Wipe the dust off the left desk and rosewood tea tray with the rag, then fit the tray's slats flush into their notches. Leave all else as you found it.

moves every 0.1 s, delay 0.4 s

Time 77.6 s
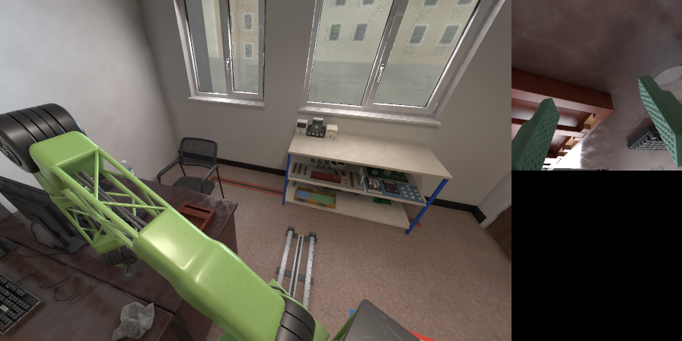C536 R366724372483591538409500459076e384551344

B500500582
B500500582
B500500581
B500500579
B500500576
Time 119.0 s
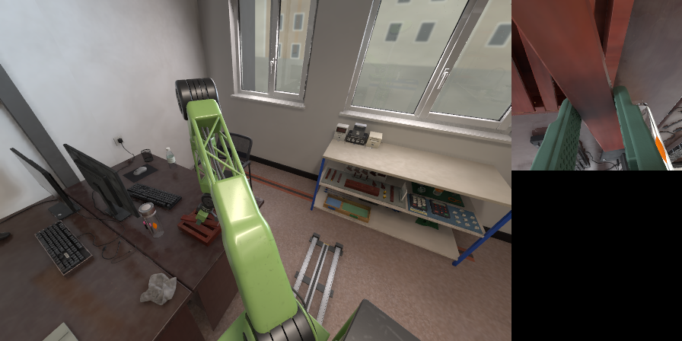C536 R421720425455589509478499402031e453548412

B500500464
B500500472
B500500480
B500500489
hold
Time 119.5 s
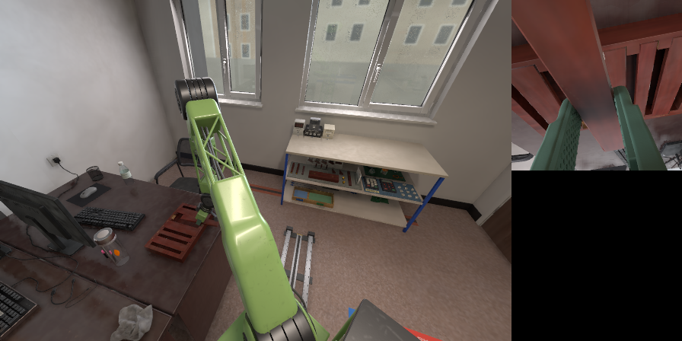C536 R421720425456589510478500402031e452548412

hold
hold
R500500500
hold
hold
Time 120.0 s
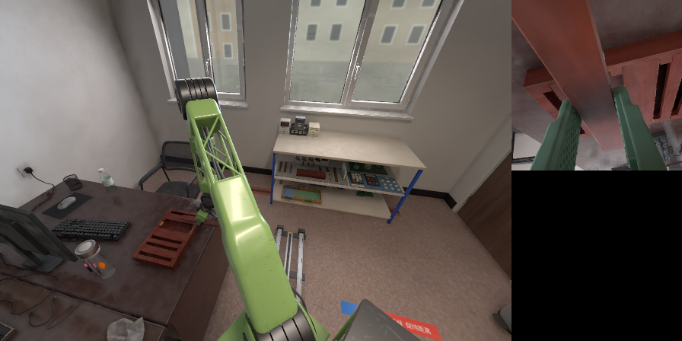C536 R421720425456589510478500402031e452548412

R484505503498500500500
R467511507497500500500
R456515510496500499500
R452515510495500500500
R450515511495500500500
R450517511495500500500
R453517510495501500500
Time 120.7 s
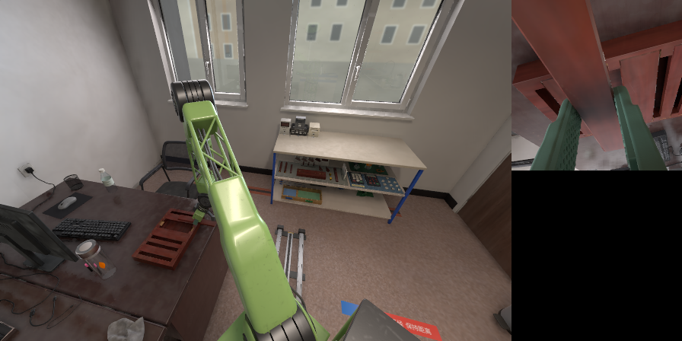C536 R412723427456590507478497402031e444553411

R459518508495501500500
R473520506497500500500
R487521503
R496517502
R499513501
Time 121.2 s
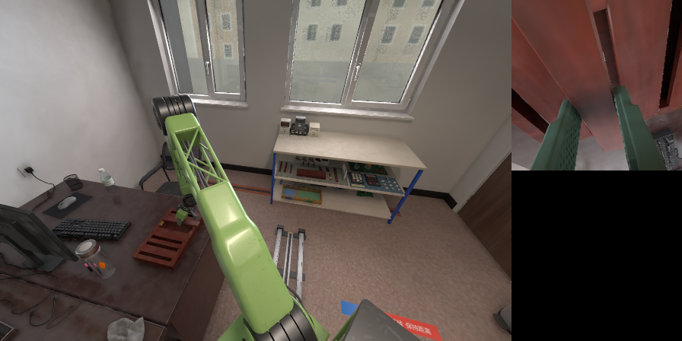C536 R386732432457590498478488403031e428565409

R498506501
R496501501
R496501501500500501500
R498502500500500502500
R500502500501500503500
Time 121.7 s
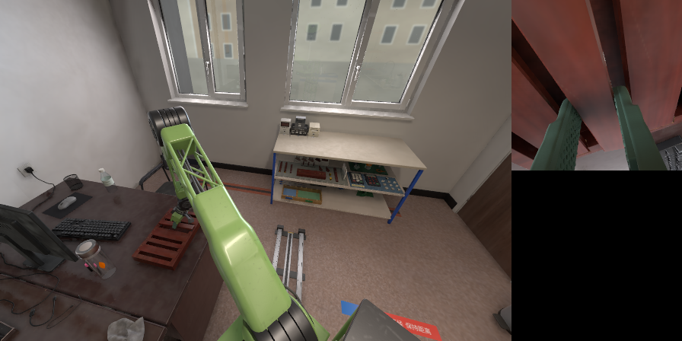C536 R380741433457590497478486403031e425573411

R500502500501500503500
R500501502
R501501504
R501501503504500499500
R501502503508500499500
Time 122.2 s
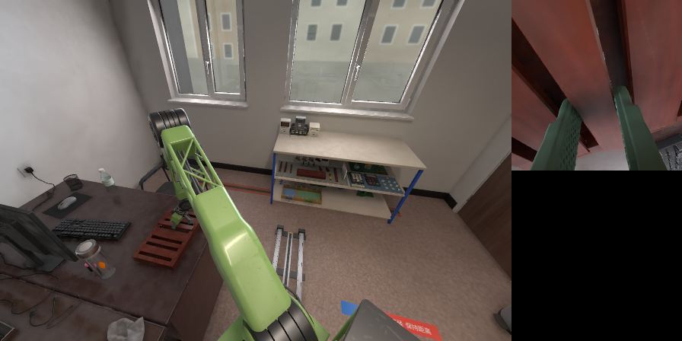C536 R379742434454589498478486403031e425574412

R500504502509500498500
R500505501509500498500
R500506500
R501506500502500499500
R501504500
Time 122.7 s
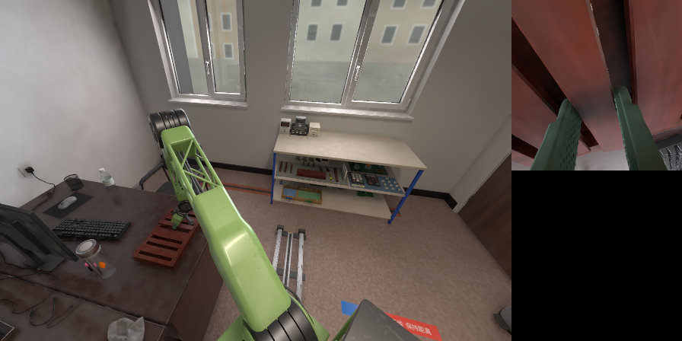C536 R379743435454589504478493403031e423574411

hold
hold
R500503500500500500510
R500500500500500500509
R500486500
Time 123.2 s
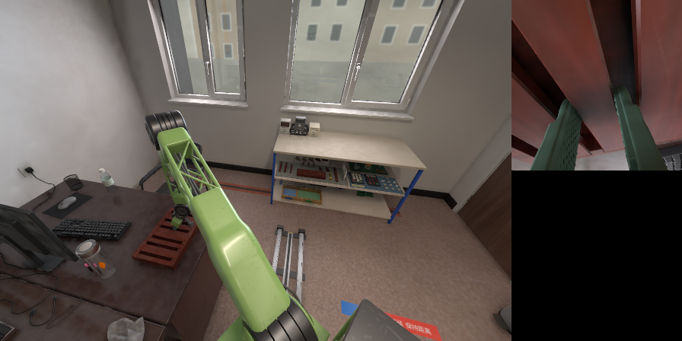C536 R379745435456589510478500402031e421575410

R503470498
R512465492
R520467487500500500540
R528471481500500500540
R534474477500500500540
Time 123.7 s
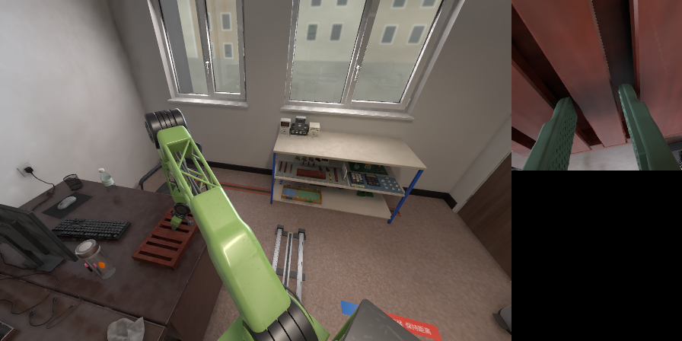C536 R381737434456589510478500402040e423570408

R537477476500500500540
R537477476499500500540
R536477476499499499528
R534478477
R529482481500500500500
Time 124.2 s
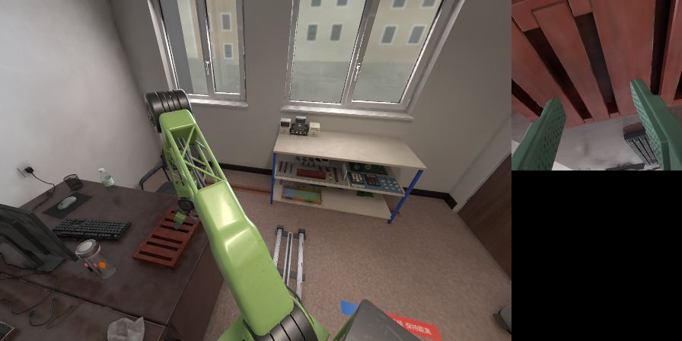C536 R395724425455589511478501403076e433553404

R522487486
R511493493
hold
R500501499
hold
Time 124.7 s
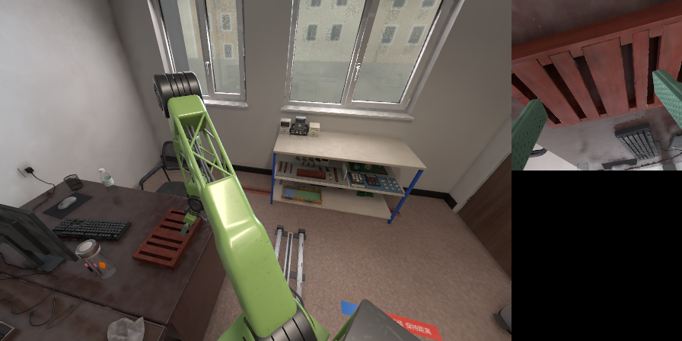C536 R413713414456589511478501402104e444541402

hold
hold
hold
hold
hold
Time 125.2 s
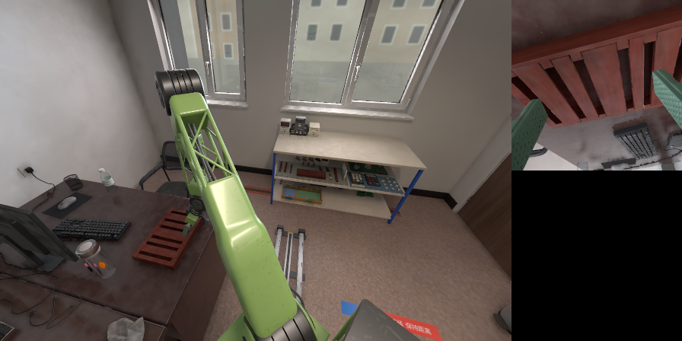C536 R413712413456589510478500402104e444541401

hold
hold
hold
hold
hold
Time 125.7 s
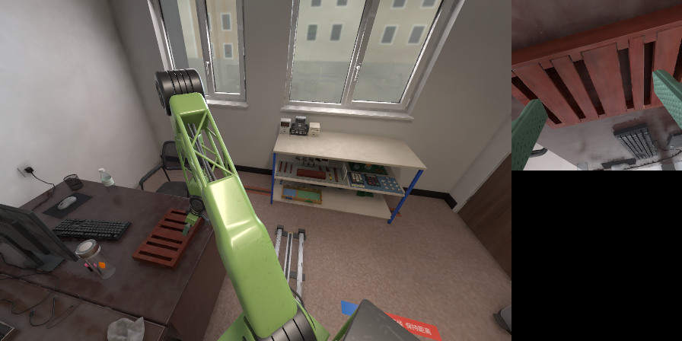C536 R413712413456589510478500402104e444541402

hold
hold
hold
hold
hold
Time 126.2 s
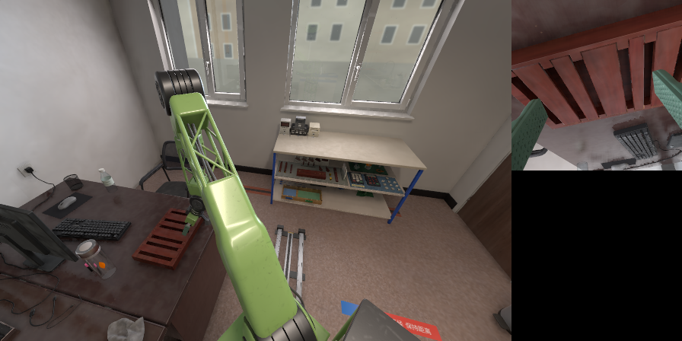C536 R413713413456589510478500402104e444541402

done
